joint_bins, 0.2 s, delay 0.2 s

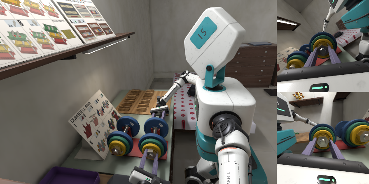R joints 78 68 -113 108 11 52 -115, 368 -91 98, -1 100 0, 96 1 -26, 57. L joints 46 80 -77 103 -2 66 -148, 361 186 101, 2 -100 0, -88 -2 -47, 44. Torso joints 267. Base. Camera 220 764 695, 26 -88 -40, -97 -24 -10

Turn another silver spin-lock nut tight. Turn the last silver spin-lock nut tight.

113 130 146 128 119 127 65 69 131 130 123 130 130 127 192 114 128 128 128 128
